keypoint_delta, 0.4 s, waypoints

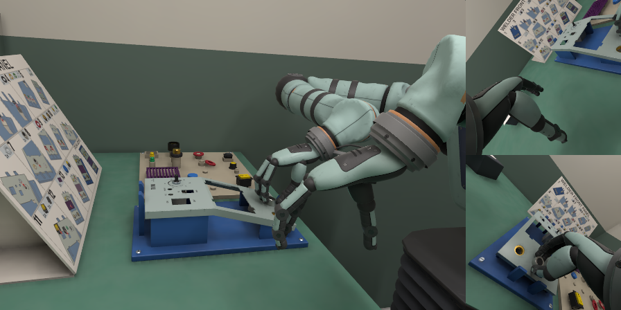R 88 249 569, -27 96 -6, -95 -28 -14, 16, tips 14 25 104, 21 53 106, 6 54 106. L 114 190 332, 0 100 0, 100 0 -2, 81, tips 13 10 103, 17 -88 105, 3 -88 105. Base. Camera 294, 2 29 96, 100 -7 0

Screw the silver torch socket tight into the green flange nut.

R500501501490498529513502474t500497500i500502500m500503500 L500500501500500500500500500t500501500i500500500m500500500 B500500500
